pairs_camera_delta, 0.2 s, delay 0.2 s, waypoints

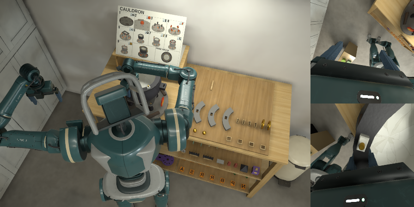R -139 -60 1537, -2 62 78, 53 -66 54, 27. L -514 -14 1308, 4 55 84, 99 -11 3, 110. Base. Camera 1469, -4 -55 -84

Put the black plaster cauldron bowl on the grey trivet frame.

R: position x=+0 y=+3 z=+5 rotation rx=+1.4 ry=+0.5 rz=-0.5 grip=-27 | L: position x=+0 y=+0 z=-1 | base forward=+0 left=+0 turn_left=+0.0
